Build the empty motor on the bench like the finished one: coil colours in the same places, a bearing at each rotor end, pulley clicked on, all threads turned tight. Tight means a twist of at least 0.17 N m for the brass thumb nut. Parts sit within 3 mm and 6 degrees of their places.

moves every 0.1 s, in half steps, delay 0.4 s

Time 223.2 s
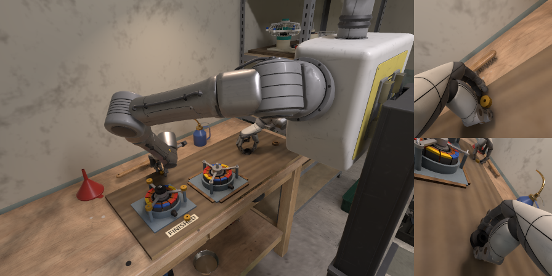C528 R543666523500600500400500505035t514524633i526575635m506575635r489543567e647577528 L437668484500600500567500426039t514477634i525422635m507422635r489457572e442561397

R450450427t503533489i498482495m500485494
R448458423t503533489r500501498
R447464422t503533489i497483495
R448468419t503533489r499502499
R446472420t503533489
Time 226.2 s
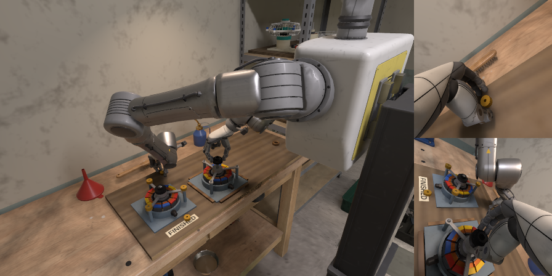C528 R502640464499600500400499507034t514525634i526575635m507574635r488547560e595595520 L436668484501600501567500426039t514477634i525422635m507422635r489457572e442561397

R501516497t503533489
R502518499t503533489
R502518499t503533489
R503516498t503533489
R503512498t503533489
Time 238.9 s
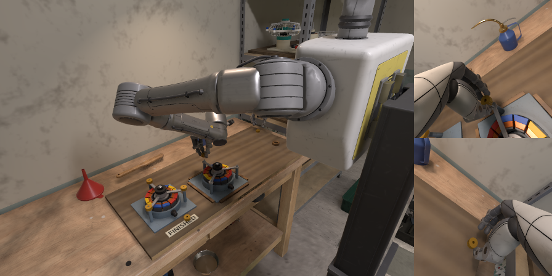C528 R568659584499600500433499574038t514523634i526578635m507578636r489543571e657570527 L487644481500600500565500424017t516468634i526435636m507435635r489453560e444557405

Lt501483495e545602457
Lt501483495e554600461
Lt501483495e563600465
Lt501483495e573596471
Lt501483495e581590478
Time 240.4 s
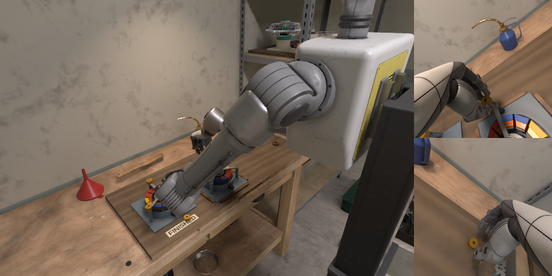C528 R568659584499600500433499574038t514523634i526578635m507578636r489543571e656570527 L486644481500600500565500424017t516468634i526435635m507435635r489453560e472614381

L501514497t501483495
L501512497t501483495
L501508497t501483495i498509497
Lt501482495
Lt502482495
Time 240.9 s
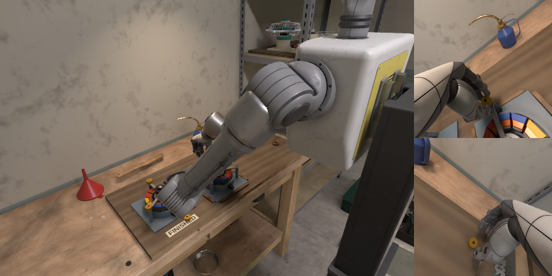C528 R568659584499600500433499574038t514523634i526578635m507578636r489543571e656569527 L487649481500600500565500424017t516468634i526435635m507435635r489453560e473615380

Lt502482495
Lt502482495
L501502497500510500500t502482495m499507497
L501502497500526500500t502482494
L501502497500558500500t502482494e444458474
L500502500502590499500t502482495
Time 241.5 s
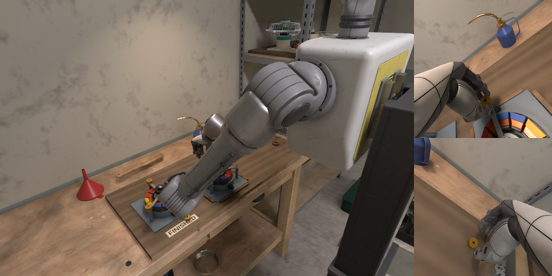C528 R568659584499600500433499574038t514523634i526578635m507578636r489543571e656570527 L487650481500600500565500424017t515468634i526435635m507436635r489453560e474616379

L499502498501608497500t502482495
L501502497499612498500t502482495
L502502499499610498500t502482495
L501502497501606497500t502482495
L499502498501600497500t502482495
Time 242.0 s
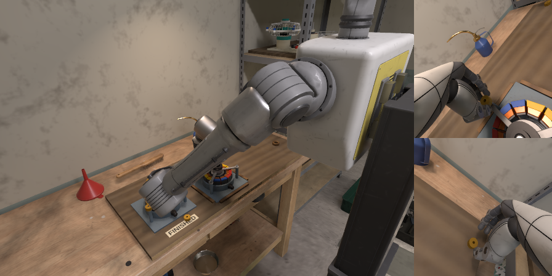C528 R568659584499600500433499574038t514523634i526578635m507578636r489543571e656570527 L487650482499600500520500402016t515468634i526436635m507436635r489453560e463608374

L496502497499596498500t502482495
L496500497499596498500t502482494
L499500498499602498500t501482494
L502500499499608498500t501483495i498510497
L502500499499614498500t501483495
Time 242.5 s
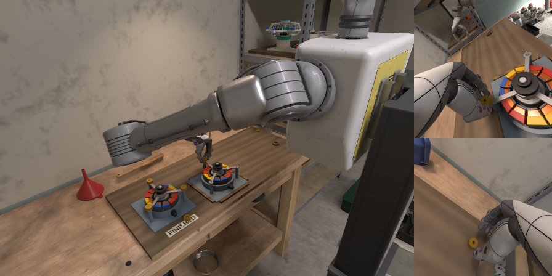C528 R568659584499600500433499574038t514523634i526578635m507578636r489543571e656570527 L487651482499600500431499428016t515468634i526436635m507436635r489453560e443575384

L502500499497614499500t501483495
L502500499498614501500t501483495e562496607
L503500496498614501500t501483495
L503500496499614503500t501483495
L501500497499614503500t501483495i497510497e558486575
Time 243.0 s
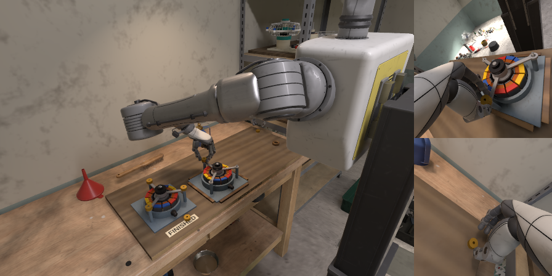C528 R568659584499600500433499574038t514523634i526578635m507578636r489543571e656570527 L487651481500600501401500516016t516467634i527435636m507435635r489453560e448569406

L501500497499614503500t501483495
L501500497499612503500t501483495
L501500497501612502500t501483495e527478536
L501500497501604502500t501483495e518458533
L501500497498564501500t501483495i498511496
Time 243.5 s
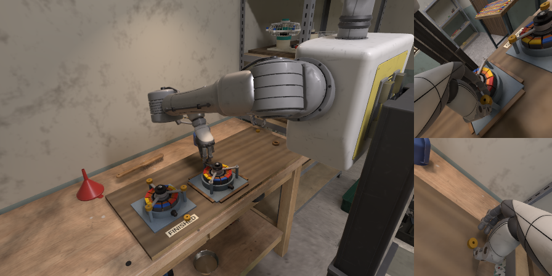C528 R568659584499600500433499574038t514523634i526578635m507578636r489543571e656569527 L487650481501600501464500593016t516467634i526434636m507435635r489453560e462567427

Lt501483495
L501500497500504500500t501483495
Lt501483495
Lt500483495
L501500497500498500500t500488497i499507498m500505498
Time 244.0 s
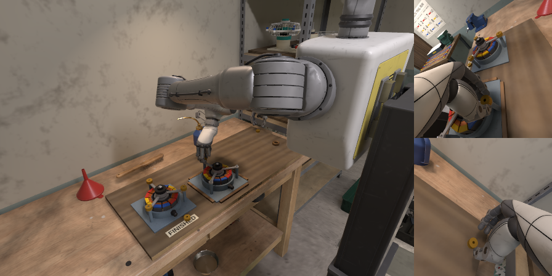C528 R568659584499600500433499574038t514523634i526578635m507578636r489543571e656569527 L487650481500600500540500592016t516467634i526434636m506435635r489453560e467559435

L501500497500490500500t500496499i500502499m500502499
L501500497500474500500t500501500i500499500m500499500
L501500497502440499500e502514499
L499500498502410499500t500501500i499499500m500499500
L499498498500396500500e488516482
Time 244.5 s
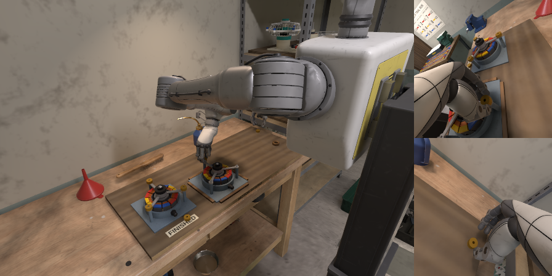C528 R568659584499600500433499574038t514523634i526578635m507578636r489543571e656569527 L487650481500600500540500592017t516468634i526434636m506435635r489453560e467559435

L500498496500394500500t499503500i500497500m500498500
L498498497502394499500i500496500m500497500
L500498496501394497500e458510448
L500498496501392497500t500499500i500498500m500497500r500502504
L498498497502394499500t500499500r500503507
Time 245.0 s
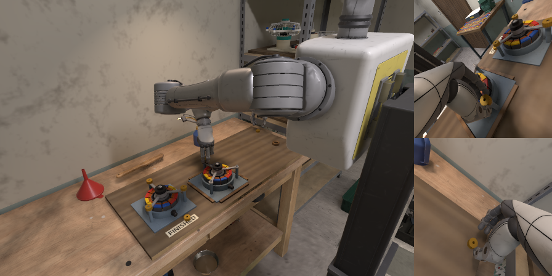C528 R568659584499600500433499574038t514523634i526578635m507578636r489543571e656569527 L487651481500600500471500596021t515469634i525432636m507433636r489453560e465562433

L498498497502394499500m500498500r500503507e448500419
L498496497502394499500r500501506
L500498496502394499500r500500504e454484418
L499500494502396499500
L500498496503408498500
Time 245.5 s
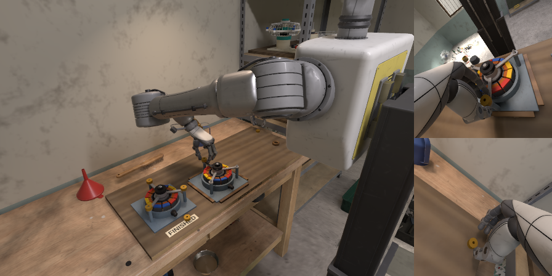C528 R568659584499600500433499574038t514523634i526578635m507578636r489543571e657569527 L487651481499600500404499529027t515471634i526428636m507428636r489456566e453565417

L500496496503420498500r500500501e480488452
L504496495503426498500e491540434
L508498493504426500500e507602414
L505500493503420501500e526630415
L503500496503412501500e551644426
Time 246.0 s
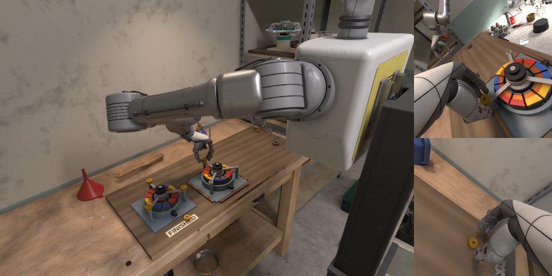C528 R568659584499600500433499574038t514523634i526578635m507578636r489543571e657569527 L487651481500600499419499442027t515471634i526428636m507428636r489456571e442559397

L501498497504402503500
L499498498502394503500
L500498500502392503500
L502498499502392503500
L501498497500394504500e594584551
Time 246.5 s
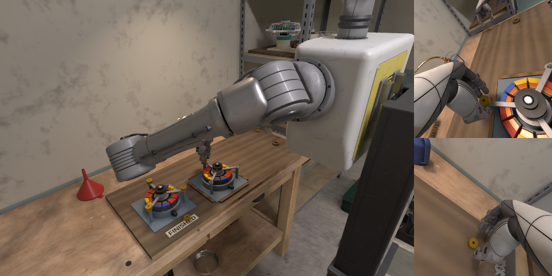C528 R568659584499600500433499574038t514523634i526578635m507578636r489543571e657569527 L487651481501600499480499402027t515471634i526428636m507428636r489456571e445582378

L503498496500420504500
L503496496500462504500
hold
hold
Li500502500m500501500
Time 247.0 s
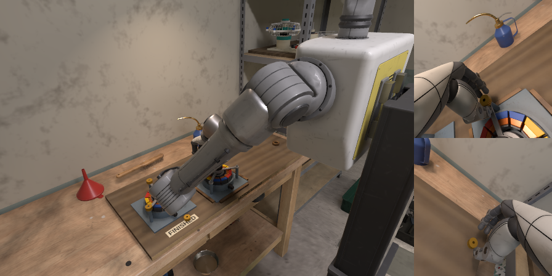C528 R568659584499600500433499574038t514523634i526578635m507578636r489543571e656570527 L487651481502600500569499428027t515471634i526428636m507428636r489456571e468611380

L501498497500506500500t501497500i500505500m500504500
L501498497500512500500t501496501i500506500m500505500
L499498498500518500500i500506500m500506500
L498498497500528500500t501496500i500505500m500505500e470478487
L498498497500558500500t501495499i500503499m500502499
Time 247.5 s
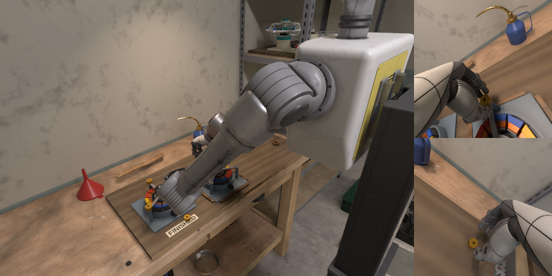C528 R568659584499600500433499574038t514523634i526578635m507578636r489543571e656570527 L487651481500600500575500434026t515471634i526429636m507428636r489456571e473615383

L498500497502588499500t501489497i499505498m500504498r500500498e422432463
L500500496502602499500t502482494i498508497m500506496r500500497
L500498496502606499500t502481494i498508497m500507497r500500497
L501498497501606497500t502481494i498510497m500508497r500500497
L501498497501604497500t501482495r500500497
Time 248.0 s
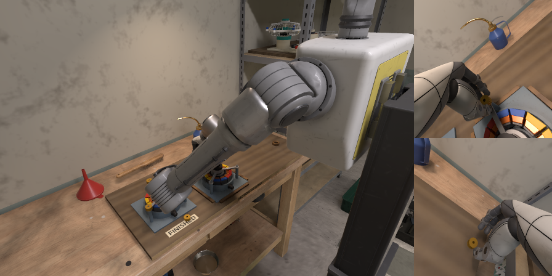C528 R568659584499600500433499574038t514523634i526578635m507578636r489543571e656570527 L487651481500600499548500412018t515468635i526434636m506433636r489456571e466609379

L499496498501594497500t501482495r500500497
L499498498499584498500t501482494r500500497
L496498497499578498500t501482494r500499497
L496496497499578498500t501482494r500499497
L499496498499582498500t501483495r500499497
